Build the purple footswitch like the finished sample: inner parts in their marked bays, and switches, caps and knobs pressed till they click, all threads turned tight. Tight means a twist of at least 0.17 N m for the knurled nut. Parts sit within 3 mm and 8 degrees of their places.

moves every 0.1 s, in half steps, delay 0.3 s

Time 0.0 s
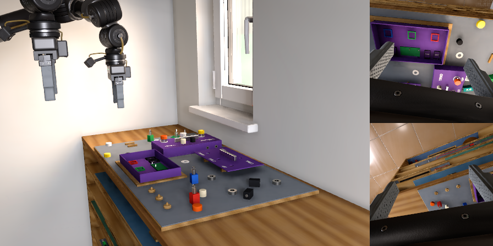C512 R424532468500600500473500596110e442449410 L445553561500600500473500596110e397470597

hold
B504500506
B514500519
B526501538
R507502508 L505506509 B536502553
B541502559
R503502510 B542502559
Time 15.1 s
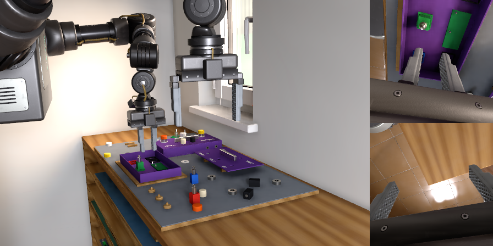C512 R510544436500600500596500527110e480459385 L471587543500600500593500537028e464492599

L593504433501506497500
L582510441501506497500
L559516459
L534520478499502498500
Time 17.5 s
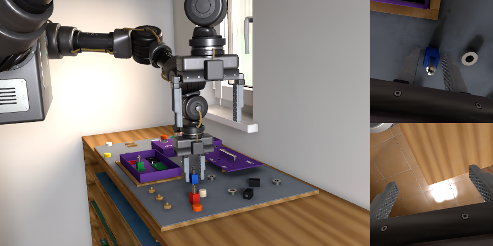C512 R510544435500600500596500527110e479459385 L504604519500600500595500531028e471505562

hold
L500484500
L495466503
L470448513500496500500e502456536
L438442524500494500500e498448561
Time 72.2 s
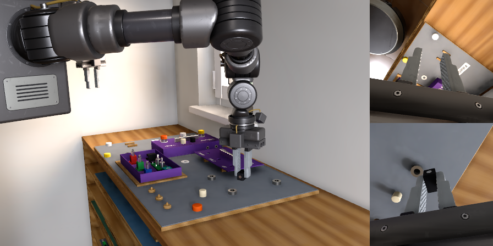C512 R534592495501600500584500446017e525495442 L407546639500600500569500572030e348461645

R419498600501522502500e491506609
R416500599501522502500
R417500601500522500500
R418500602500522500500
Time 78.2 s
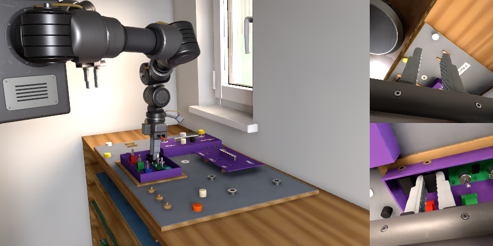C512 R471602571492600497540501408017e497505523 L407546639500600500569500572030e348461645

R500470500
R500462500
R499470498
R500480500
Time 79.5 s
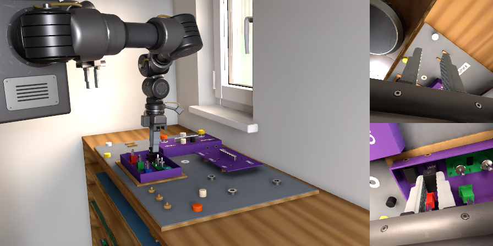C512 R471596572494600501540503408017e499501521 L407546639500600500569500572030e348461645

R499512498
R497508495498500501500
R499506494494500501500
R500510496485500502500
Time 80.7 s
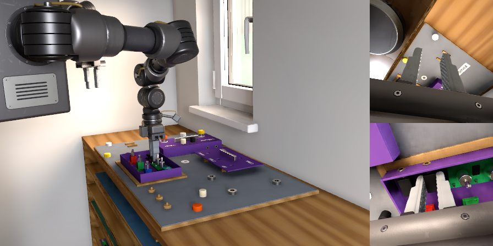C512 R471603571500600500540500408017e496505524 L407546639500600500569500572030e348461645

hold
R500500500500500500510
R500500500500500500505
hold
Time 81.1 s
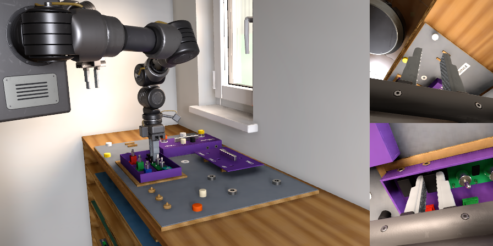C512 R471603571500600500540500408017e496505524 L407546639500600500569500572030e348461645

hold
hold
hold
hold
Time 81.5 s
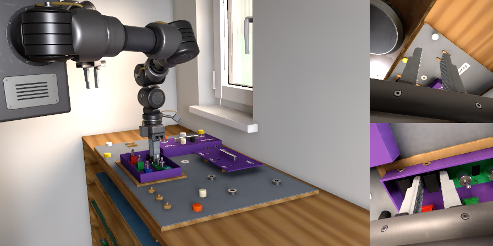C512 R471603571500600500540500408025e496505524 L407546639500600500569500572030e348461645

hold
R500490500498494501504
R502474499498486501500
R515450498501468502500
R533432493501452502500
R563428489500438500500
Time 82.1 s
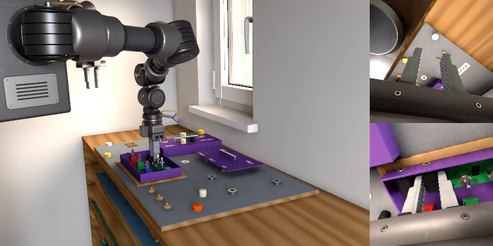C512 R471603571500600499541500409026e496504524 L407546639500600500569500572030e348461645

R588440484500430500500
R605466481500428500500
R615486480500426500500
R617498479500426500500
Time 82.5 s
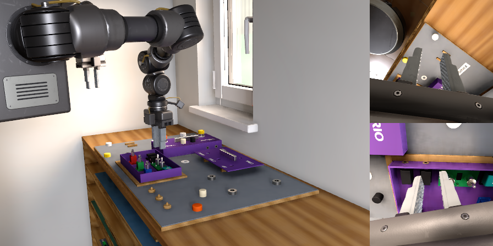C512 R478591570500600499567500426026e500493521 L407546639500600500569500572030e348461645

R618500480500426500500
R615500480502426499500e518500476
R614498481502426499500e518514478
R605502481502432499500e517526481
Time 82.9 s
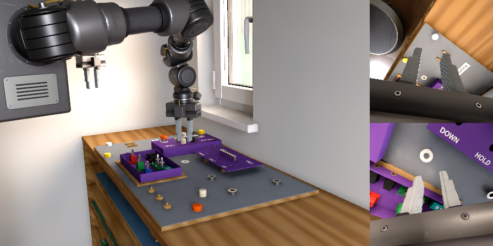C512 R501586566500600499595500469026e505486513 L407546639500600500569500572030e348461645

R590506485500442500500e509528492
R565510488500458500500e503526501
R538510494500472500500e500520504
R515506498e501512502
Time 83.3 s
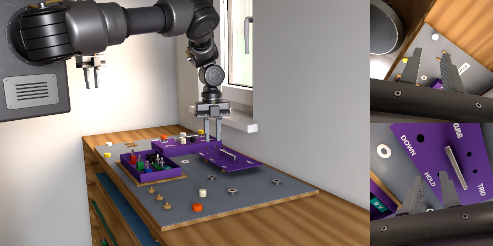C512 R524586563500600500598500519026e509488509 L407546639500600500569500572030e348461645

hold
hold
hold
hold
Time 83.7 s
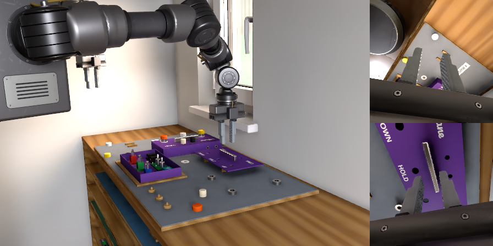C512 R533588561500600500592500540026e509492509 L407546639500600500569500572030e348461645

R500512500500498500500
R500524500
R500536500e498536504
R502542499e497542502
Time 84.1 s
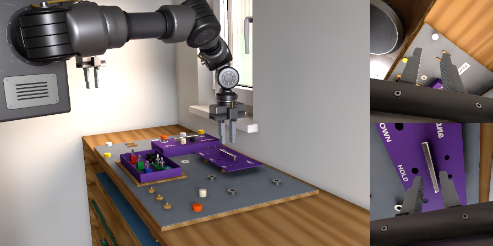C512 R533588561500600500592500540026e509492509 L407546639500600500569500572030e348461645

R501540497
R499532498
R500522500
R500512500
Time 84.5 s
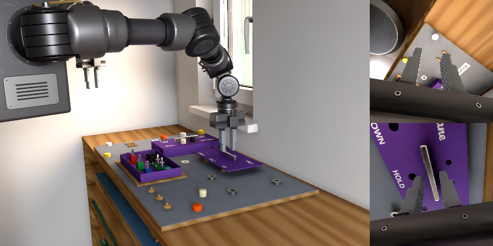C512 R533596561500600500591500541026e508498510 L407546639500600500569500572030e348461645

R500506500
hold
hold
R500498500499500498474
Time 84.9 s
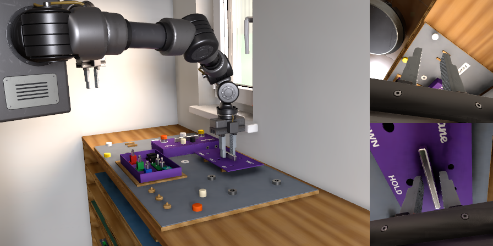C512 R533600561500600500591500541026e508502511 L407546639500600500569500572030e348461645

hold
R500500500500500500500
R500500500
hold
hold
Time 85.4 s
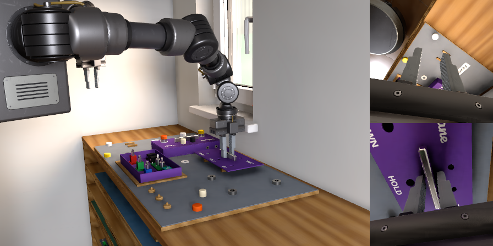C512 R533600561500600500591500541012e508502511 L407546639500600500569500572030e348461645

R500486500
R496468500
R472446500
R443434501
R404448502
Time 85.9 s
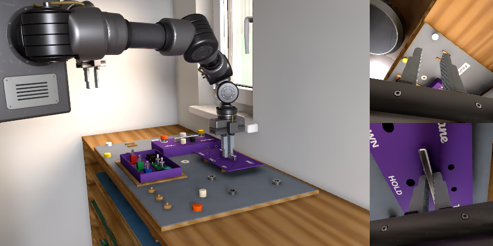C512 R533598561500600500591500541010e508500511 L407546639500600500569500572030e348461645

R378472501
R365492502
R366498503
R376500502
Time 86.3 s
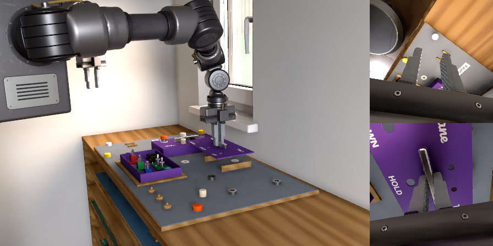C512 R519588561501600500591499541010e511492506 L407546639500600500569500572030e348461645

R392502500
R422508501
R452512500
R479508500
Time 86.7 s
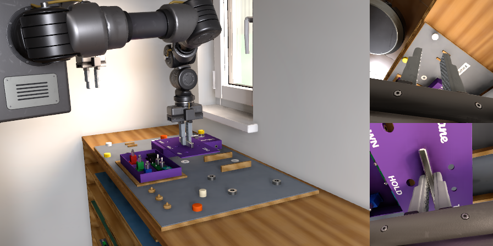C512 R496588562501600500591499540010e509492509 L407546639500600500569500572030e348461645

hold
hold
hold
R484496493
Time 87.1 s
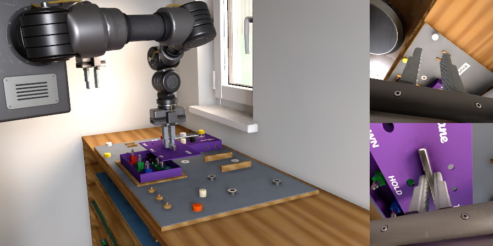C512 R484590562500600500591500541010e507494512 L407546639500600500569500572030e348461645

R467496487500502500500
R448498477
R438498473
R441498474
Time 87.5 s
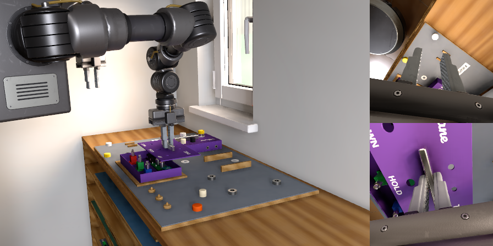C512 R483590561500600500591500540010e507494512 L407546639500600500569500572030e348461645

R454498480
R471500486
R486502492
R496506498
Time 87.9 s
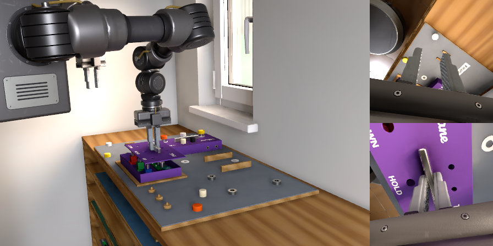C512 R471590556500600500592500540010e506495513 L407546639500600500569500572030e348461645

R499510498
R500514500
R500514500
R500510500
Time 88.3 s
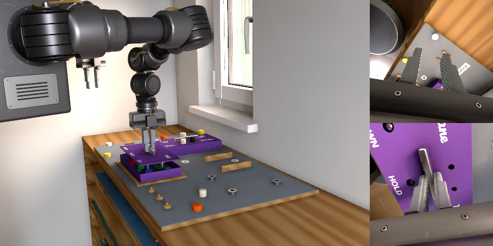C512 R468591555500600500592500540010e505496514 L407546639500600500569500572030e348461645

hold
hold
hold
R500504500
